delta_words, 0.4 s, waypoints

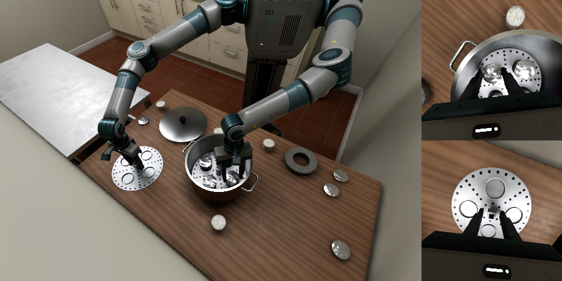R -372 767 446, 0 100 0, -90 0 45, 48. L 63 713 351, 3 98 -17, -98 0 -18, 56. Base. Camera 1586, -3 80 60, 100 4 0

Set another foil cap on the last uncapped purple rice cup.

R right 1 near 1 close 40 L right 0 tipaway 0 open 7
